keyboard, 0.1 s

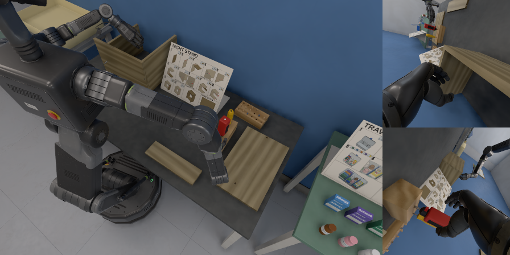R 128 890 560, 52 14 84, -85 0 53, 68, tips 15 5 124, 21 88 125, 4 89 126, -13 89 121, -28 91 109. L -320 780 1128, 34 86 39, -65 -8 75, 34, tips 14 -22 124, 22 -71 126, 4 -71 125, -13 -71 122, -27 -74 109. Base. Camera 1050, 0 83 56, 100 0 0

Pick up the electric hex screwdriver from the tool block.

R> d5 f1 w8 x1
